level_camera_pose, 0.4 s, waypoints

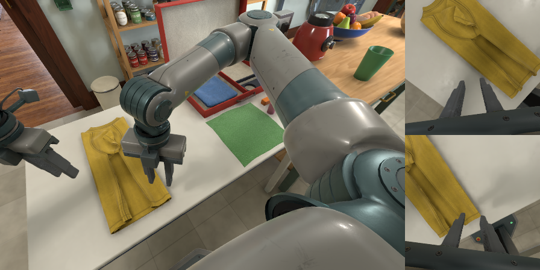R -113 458 231, -8 100 -6, 99 7 -13, 37. L -368 437 242, 9 99 6, 99 -8 -13, 37. Base. Camera 549, 0 76 65, 100 0 0
R472615308492600494599507487037 L408609310509599506599492487037 B500500500

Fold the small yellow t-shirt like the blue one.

R471619307491599493579503439037 L426617292510599507580496440037
